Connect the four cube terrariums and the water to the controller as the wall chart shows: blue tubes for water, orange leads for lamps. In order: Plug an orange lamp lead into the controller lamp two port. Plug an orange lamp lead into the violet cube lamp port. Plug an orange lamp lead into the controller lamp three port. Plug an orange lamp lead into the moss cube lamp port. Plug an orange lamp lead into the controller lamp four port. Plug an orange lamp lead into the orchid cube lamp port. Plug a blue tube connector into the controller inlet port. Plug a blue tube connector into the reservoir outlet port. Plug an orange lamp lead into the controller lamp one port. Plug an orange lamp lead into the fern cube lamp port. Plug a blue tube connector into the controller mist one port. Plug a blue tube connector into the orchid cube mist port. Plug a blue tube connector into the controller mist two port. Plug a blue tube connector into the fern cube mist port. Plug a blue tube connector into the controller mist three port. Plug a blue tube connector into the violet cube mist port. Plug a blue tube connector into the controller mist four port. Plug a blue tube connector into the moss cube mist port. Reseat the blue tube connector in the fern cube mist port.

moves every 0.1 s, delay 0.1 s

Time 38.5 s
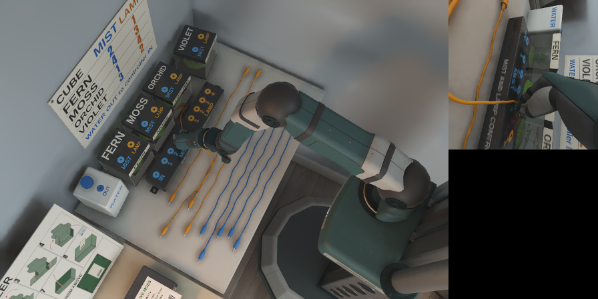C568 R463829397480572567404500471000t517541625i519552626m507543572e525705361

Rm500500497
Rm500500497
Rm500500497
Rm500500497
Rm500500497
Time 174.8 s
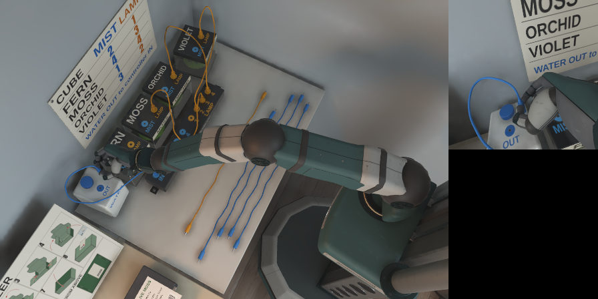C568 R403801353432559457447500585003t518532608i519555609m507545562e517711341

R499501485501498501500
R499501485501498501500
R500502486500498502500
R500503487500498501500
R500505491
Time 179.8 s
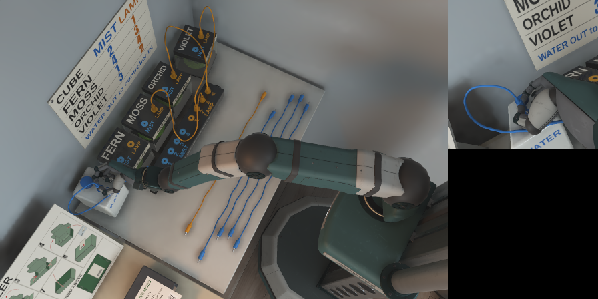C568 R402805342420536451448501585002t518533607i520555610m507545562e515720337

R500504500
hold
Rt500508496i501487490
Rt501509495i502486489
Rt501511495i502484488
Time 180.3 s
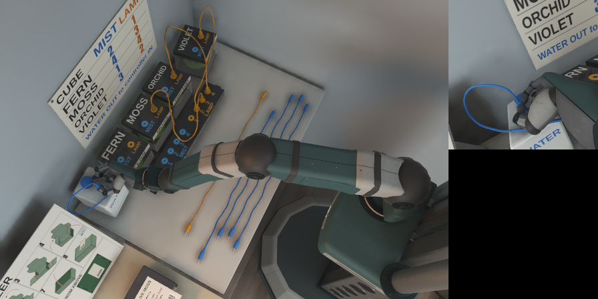C568 R402805342420536451448501585002t518533607i520555610m507545562e515721337

R501503500t501512494i503483487
Rt501514493i504482486
R501502500t501515492i504481485
R501502500
hold
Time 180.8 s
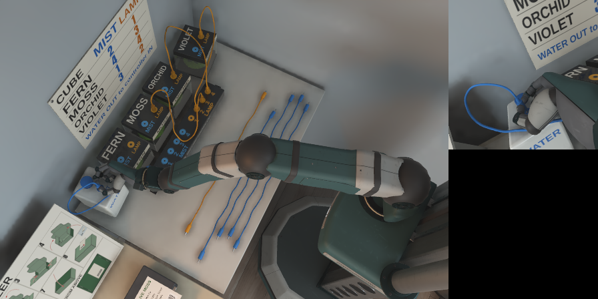C568 R402806343420536451448501585002t518533607i519555609m507545562e514721337

hold
R501503500
R501504500
R501505500
R501505500
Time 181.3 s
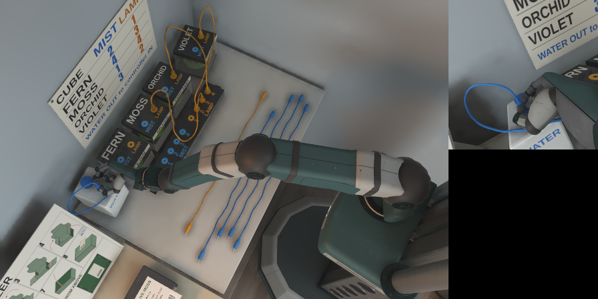C568 R402806343420536451448500585002t518533607i519555609m507545562e514721337

hold
hold
hold
hold
R501502500502499496500t502517492i505480483
R501502500504498493500t502517491i505479482
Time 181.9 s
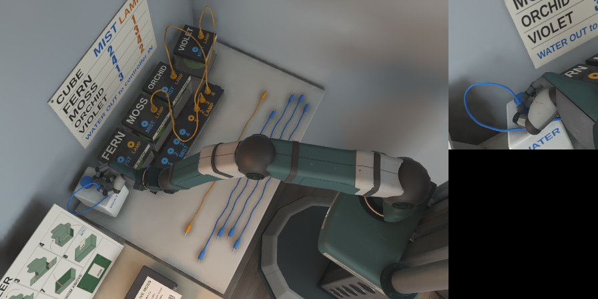C568 R402806343420536451448501585002t518533607i519555609m507545562e514722337

R501501500505498492500
R502502500504498492500
R502504500503499494500
R503506499
R503507499
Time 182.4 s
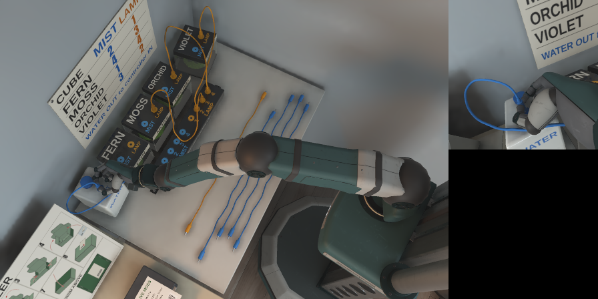C568 R402807343426548452446500584002t519533608i519555609m507545562e515718337

R503509499
R503510499
R503510499
R503511499
R503511498
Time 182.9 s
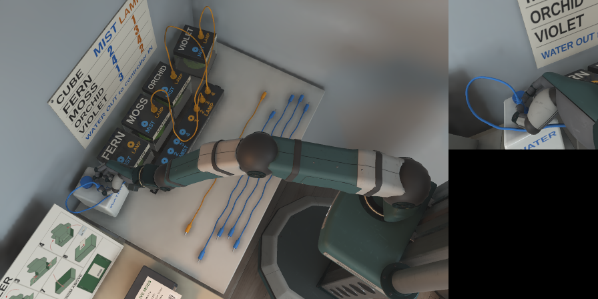C568 R402808343426548452445500584002t520533607i519555609m507545562e515719337

R503511498
R503510498
hold
R503508498
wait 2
R503503498t499509496i503488492
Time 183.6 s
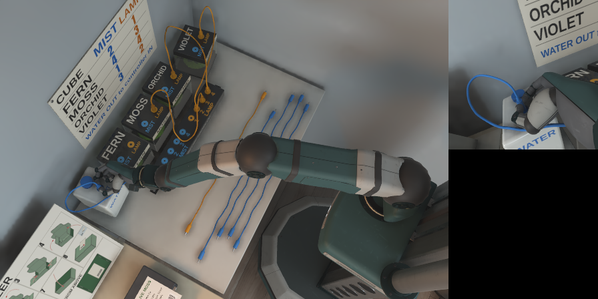C568 R402809343426548452445500584002t521533607i519555609m507545562e515720337

R503499498t501500500i500499500
R503498498t500498500i500502500
Rt501495500i500504499
Rt499490499i499512498m500499503
R500499499500500500500t498493500i499513498m500499506
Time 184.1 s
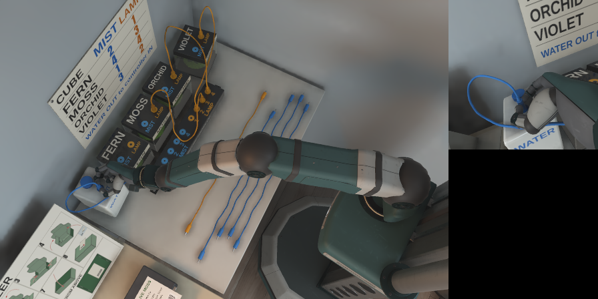C568 R403808342427549452445501584008t521529607i518559609m507545562e515719337

R500499500t497498499i499510499
Ri499502500m499500506
Rt498502499m499500506
Ri500498500m500500505
Rm500500504
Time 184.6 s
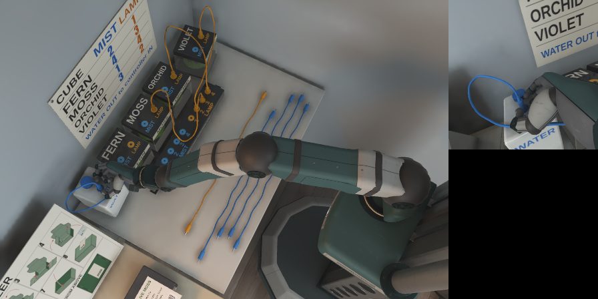C568 R403808342427549452445501584016t518526606i517569608m506544572e515718337

hold
R502499501t500499500
R510494506500501500500t500502499i500497499m500500499
R520487513500503500500t500501500i500499500m500499500
R531479518499504500500t500503499i500497499m500500499
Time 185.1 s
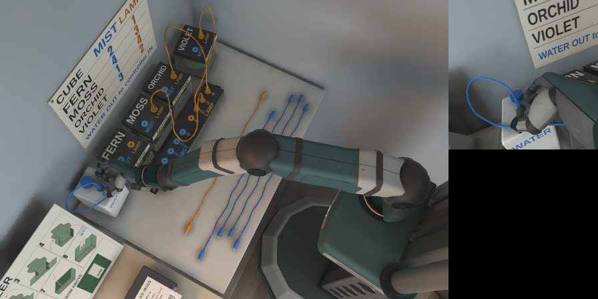C568 R405807344427549453446501584014t517526606i517567607m506544574e515716337

R539475520499504500500t500499501i500500501m500500501
R543472516500504500500t500502500i500497499m500500499
R544474509501503499500t500500501i500500501m500500501
R545487496503499496500
R545503485506496493500
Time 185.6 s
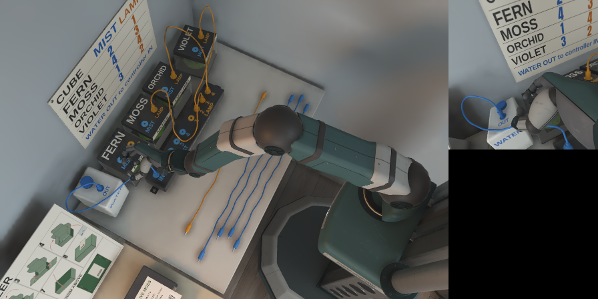C568 R426794353424549458452501588011t517528606i517566608m506543574e523696342

R543517478508493491500
R540524475509492490500
R539527474509491489500
R539527474509490489500
R539527474509489489500
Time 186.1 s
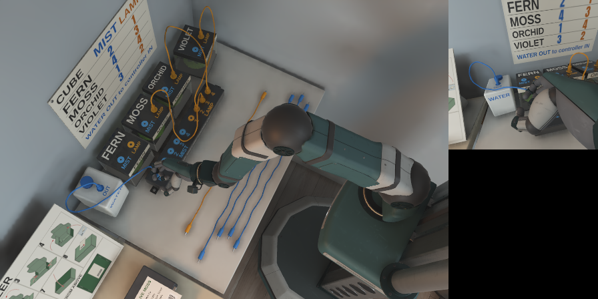C568 R449805342439567458440497580012t517528607i517566608m506543574e526688339

R538528475509489490500
R537530475508489490500
R534532477507489491500
R527535482506491493500
R517536488504494495500
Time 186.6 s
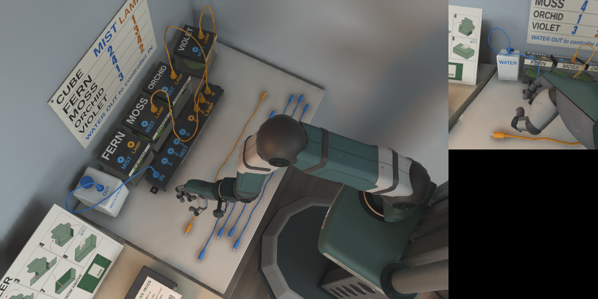C568 R470821331460582460426496567012t517528607i517566608m506543574e523692334

R508531494
R503522498
R501513499
R500506500
hold
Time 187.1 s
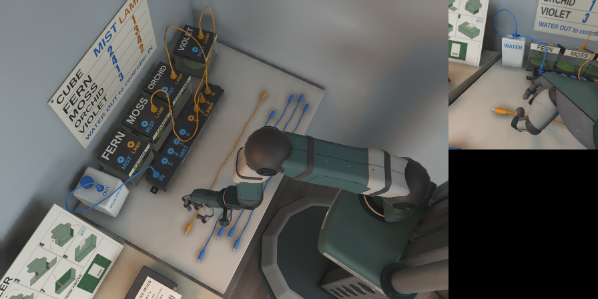C568 R473834329464585461423497564012t517528607i517566608m506543574e518703333

hold
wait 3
R498502495500499500500
R495504491500498500500
R493506487500497500500
R492507484500496499500
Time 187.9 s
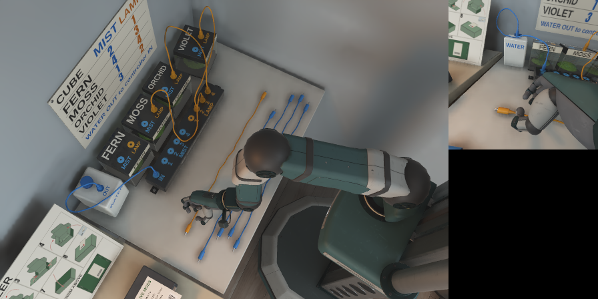C568 R472835327465585460422497563012t517528607i517566608m506543574e518705332

R493510484500496499500
R494513487500497500500
R496515492500498500500
R498514496
R500511498
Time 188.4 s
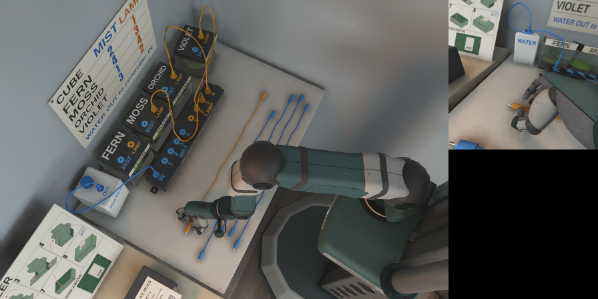C568 R469840320468585458419498558012t517528607i517566608m506543574e516710328

R500507500
hold
R500501500
hold
hold
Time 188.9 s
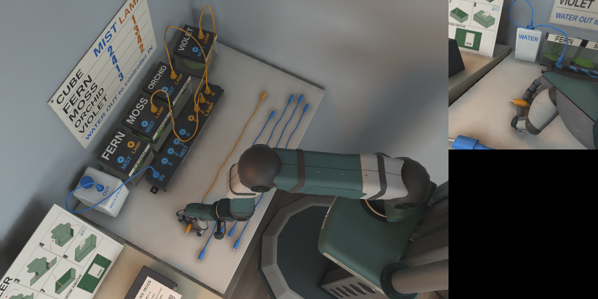C568 R469844319468585458419498558012t518528606i517566608m506543574e515713327

hold
Rt500499500
Rt500504500i501495499
hold
Ri500495500
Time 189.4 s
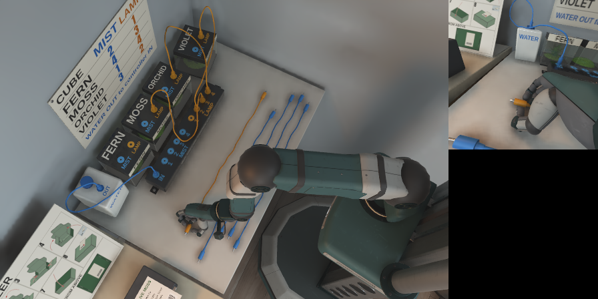C568 R469844319468585458418498558011t518528606i518565608m506543574e515713327

Rt500503500i500495500
Ri500495500
Rt500502500i501495500
Rt500503500i500500499
Rt500503498i501495497m500500499
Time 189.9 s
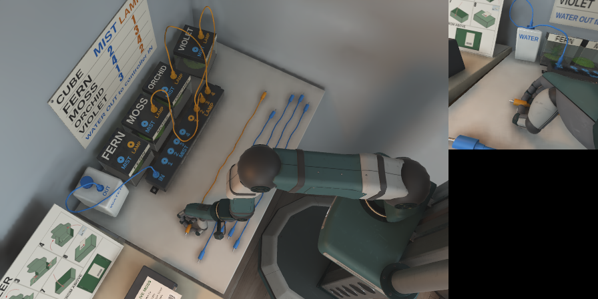C568 R469844319468585458418498558003t518533606i518558608m506543574e515714327

Rt501509495i502490494m500500497
Rt501513492i503486492
Rt501509495i502491495m500500497
Rt500507497i501494498m500500497
Rt500506498m500500497
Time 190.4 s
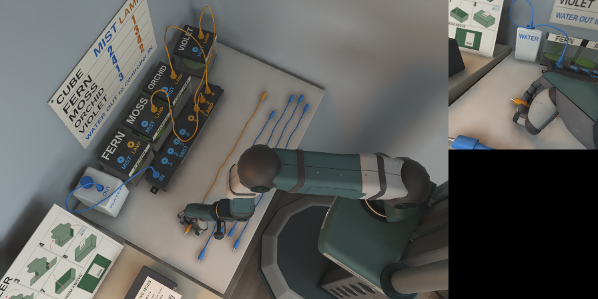C568 R469844319468585458418498558001t519534606i519556607m506543571e515714327

Rm500500497
Rt500506497m500500497
R500498500
R500487501m500500497
R501473502501499500500
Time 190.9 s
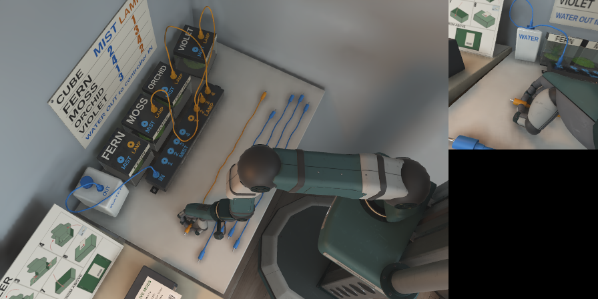C568 R469844319468585458418498558001t518534606i519557608m506544567e515713327

R505461508505497501500
R509455515509495501500m500501498
R513456523515493502500t500508496i501492496
R516460530519491502500t500510495i502491495
R518466535522490501500t500511494i502490494m500501499
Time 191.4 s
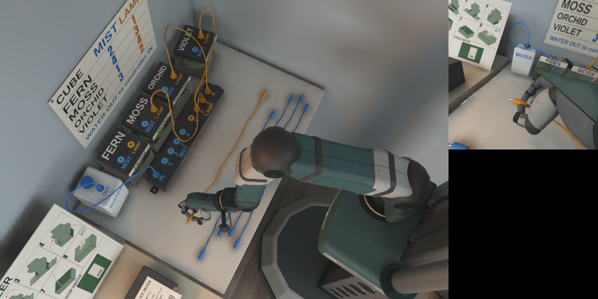C568 R472824326468589468415488551001t518534606i519556608m506544563e522694331

R518471538523491501500t501513493i503488494
R518478542524492500500t501514492i503487493
R517485545524493499500t501515491i503487492
R516490548524494498500t501516491i503485491
R516492549524495497500
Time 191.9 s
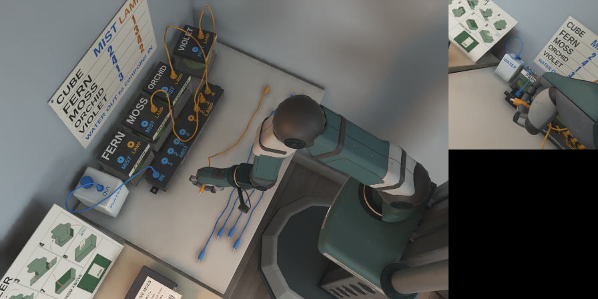C568 R481811348469595502409470528001t519534606i519556608m506545563e531681341

R517492550524495496500
R516493550524496496500
R515493549524496495500
R513495549524496493500
R505498547524495492500
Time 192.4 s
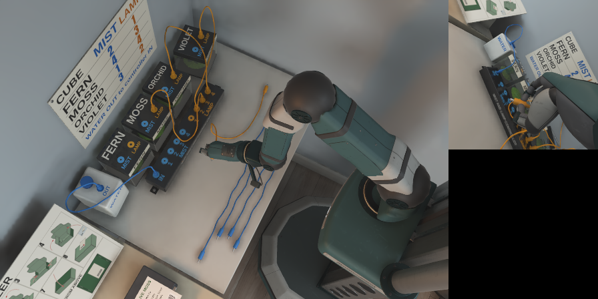C568 R488806375473588539405468506001t519534606i519556608m506545563e536680353

R495503544523494492500
R485508541523492492500
R477512539522491492500
R473514538522491491500
R471514536521492491500
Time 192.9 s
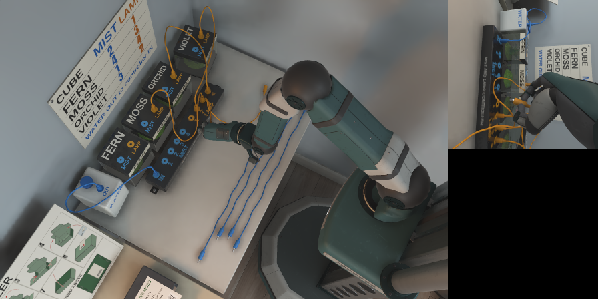C568 R484808398476568570403483483001t519534606i519556608m506545563e536687363

R472516532517493493500
R474518527512496495500
R479517519506498498500
R485513511
R491508504
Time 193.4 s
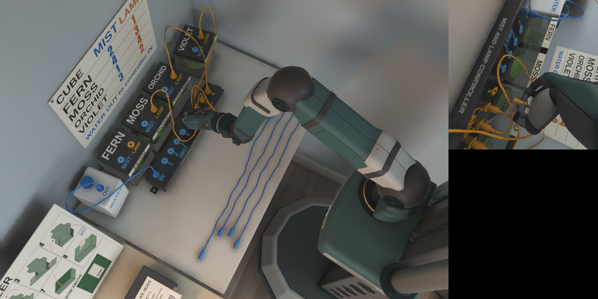C568 R470816415475549583404500471001t519534606i519556608m506545563e531701368

R496504501500500500500t501515492i502487492
Rt500511494i501490495
Rt500508496i501493496
hold
hold
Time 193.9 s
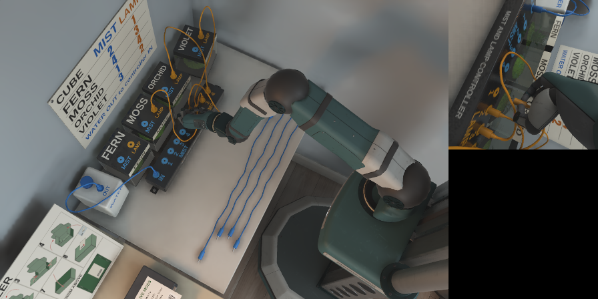C568 R467818416474549583404500471001t518534607i518556608m506545563e530704369

hold
hold
hold
hold
hold
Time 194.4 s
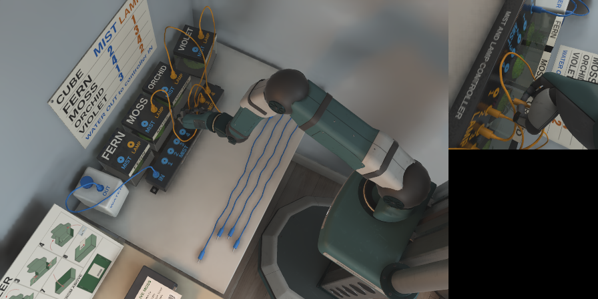C568 R467818416474549583404500471001t518534607i519556608m506545563e530704369

hold
R500505500501500502500
R500509500502500504500
R500514499503500506500
R500514499504500507500
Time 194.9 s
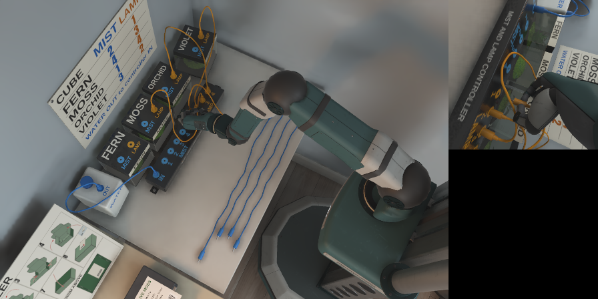C568 R467820416473547584404498471001t518534607i519556608m506545563e529707369

R500513499503500506500i501491495
R500510500502500504500i501492496
R500507500
R500506500500500501500
R500504500
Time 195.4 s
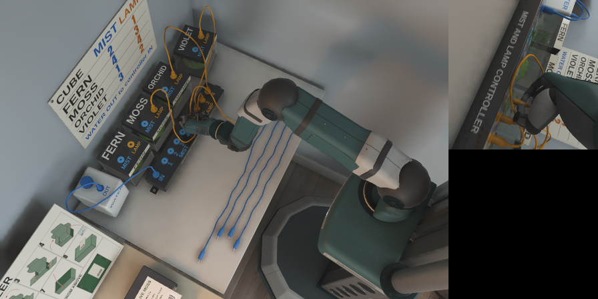C568 R467826416470541586405491471001t518534607i519556608m506545563e527717370

R500504500
R500504500
R500505500
Rt501510495i502490495
Rt501511494i502489493
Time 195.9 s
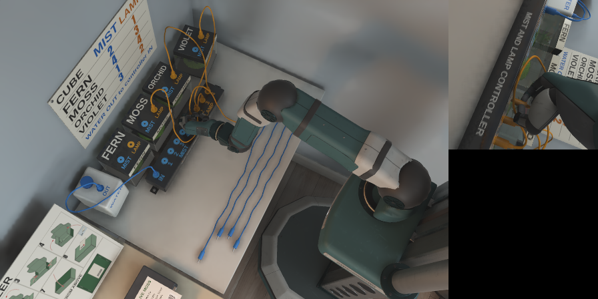C568 R467827416469541586405490471002t517534607i518556608m506545563e527719370

Rt502513493i503487492
Rt502514492i503486491
Rt502516491i503485490
Rt503517491i504484490
R500503500t503518490i504483489
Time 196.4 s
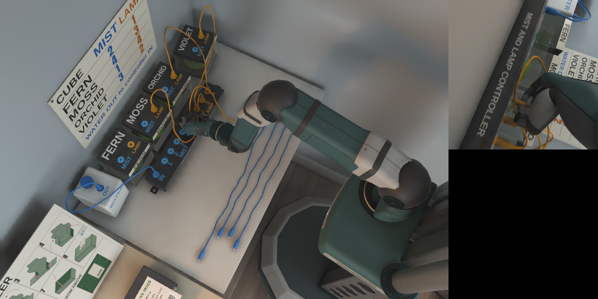C568 R467827416469541586405490471001t517534606i519556608m506545563e527719370

R500505500t503519489i504482488
R500507500
R500508500
R500509501
R500509501
